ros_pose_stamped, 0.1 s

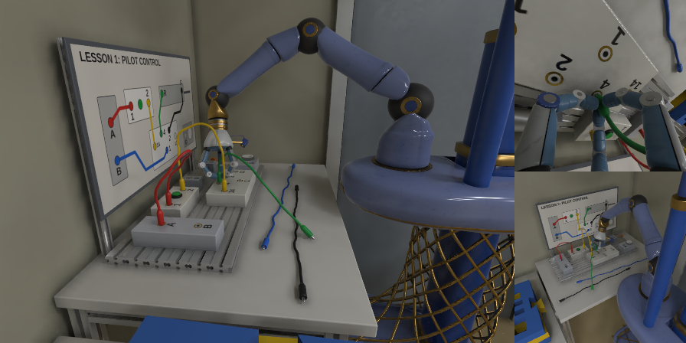R 593 46 75, -7 36 -93, -12 92 36, 9, tips 0 -11 129, 12 5 131, -13 5 131. Base. Camera 375 848 378, 12 -94 -32, -99 -12 -1
pose: {position: {x: 0.5929, y: 0.0459, z: 0.0751}, orientation: {x: 0.063, y: -0.981, z: -0.184, w: 0.024}}
gripper: {position: 0.0093}
thumb: {thumb_x: 0.0000, thumb_y: -0.0113, thumb_z: 0.1286}
index: {index_x: 0.0123, index_y: 0.0048, index_z: 0.1311}
middle: {middle_x: -0.0126, middle_y: 0.0048, middle_z: 0.1309}
base: {forward: 0.0000, left: 0.0000, turn_left: 0.000}

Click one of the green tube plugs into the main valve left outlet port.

pose: {position: {x: 0.5930, y: 0.0464, z: 0.0729}, orientation: {x: 0.063, y: -0.980, z: -0.185, w: 0.025}}
gripper: {position: 0.0000}
thumb: {thumb_x: 0.0000, thumb_y: -0.0099, thumb_z: 0.1281}
index: {index_x: 0.0020, index_y: 0.0014, index_z: 0.1245}
middle: {middle_x: -0.0024, middle_y: 0.0009, middle_z: 0.1246}
base: {forward: 0.0000, left: 0.0001, turn_left: 0.000}
